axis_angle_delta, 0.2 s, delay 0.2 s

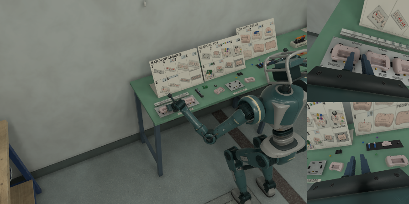R 473 -356 972, 82 13 -56, 15 -99 -1, 16. L 486 557 860, 72 3 -70, 4 -100 -1, 23. Base. Camera -792 1158 2242, 68 -25 -68, -40 -92 -6

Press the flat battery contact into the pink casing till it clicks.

right position: 0.1 0.0 0.0; rotation: -0.57 0.82 -0.03 0.1
left position: 0.0 -0.4 -1.3; rotation: -0.77 0.55 -0.31 1.6; gripper: 2.2
base: 0.0 0.0 0.0
